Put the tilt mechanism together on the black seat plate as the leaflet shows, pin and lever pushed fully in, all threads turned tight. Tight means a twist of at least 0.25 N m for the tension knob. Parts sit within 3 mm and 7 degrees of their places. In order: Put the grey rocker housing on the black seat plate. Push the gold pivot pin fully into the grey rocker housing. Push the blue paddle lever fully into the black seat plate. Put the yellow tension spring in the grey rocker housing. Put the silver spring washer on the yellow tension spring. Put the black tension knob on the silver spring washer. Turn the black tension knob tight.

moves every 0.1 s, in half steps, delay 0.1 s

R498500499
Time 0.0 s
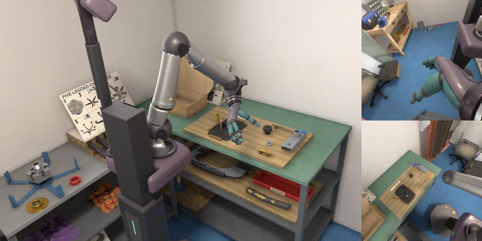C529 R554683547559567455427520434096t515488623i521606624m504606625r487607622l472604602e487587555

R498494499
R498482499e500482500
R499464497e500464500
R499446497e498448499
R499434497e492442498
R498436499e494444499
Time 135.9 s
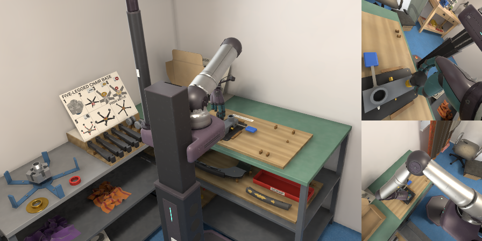C529 R537725667500600499494499400042t514516624i524573626m507573625r490543556l478542551e548619629

R499498502502554501500
hold
R500498500502506501500
R500498500t501517498i499496499m499492498
hold
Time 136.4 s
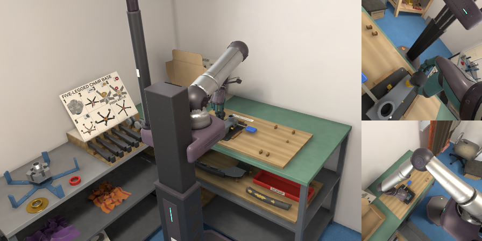C529 R537725668500600499462499408042t514516624i524573626m507574626r490543556l478542551e555622625

R500498500500496500500t500508499i499498500m500496499
R498498499500490500500t500499500i500499500m501499500
R498498499500464500500t500497500i500501500m501501500
R499498497502424501500t499496500i500503500m500503500
R501498498502390501500t499494499i500508499m500507499r500499502l500499501
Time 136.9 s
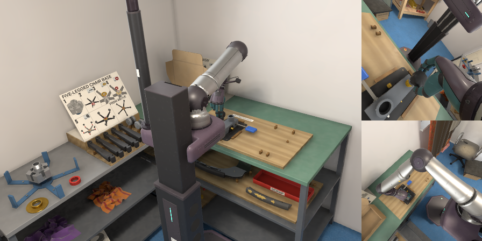C529 R537725668500600499472499404047t515514625i524576626m507576626r490543556l478542551e554622625

R501498498502370501500t500497499r500497503l500499504
R502498497500362500500t501500500i500503500m500503500r500498506l500499503
R502498497500360500500i499500500r500499504l501499505
R502498497501358498500r500500503l501499504
R501498498501358498500t500501500r500500502l501499504
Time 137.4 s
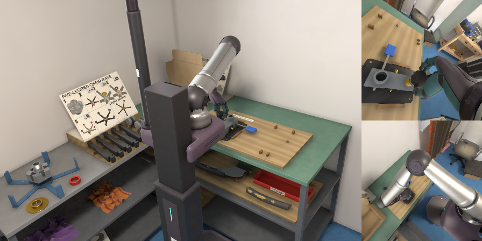C529 R537725668499600500558500419055t515511624i524582625m507582626r490540562l478540556e547617629

R499498497501358498500r500500502l500500502
R499498497500360500500r500500502
R499498497500360500500r500500502l500500501
R499496497500360500500r500500502
R499498497502360501500e527452440
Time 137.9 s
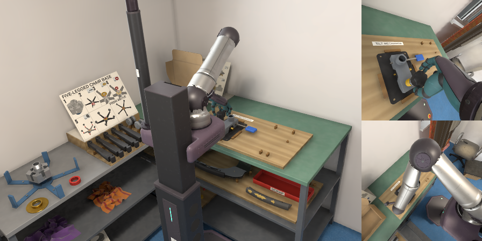C529 R538725668500600499600500505055t515512624i523582625m507582626r490540565l478539559e545605623

R497498496502360501500
R498498495502360501500e553472422
R498498495502360501500
R498498495502360501500e577498408
R498498495501360503500
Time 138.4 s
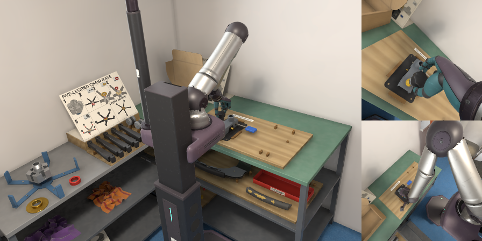C529 R537725669500600499550500587055t515512624i523582625m507582626r490540566l479539560e552597610

R501498494501360503500
R504498493501360503500
R506500494502360501500
R507500495502360501500e569578459
R507500495502360501500e552584490
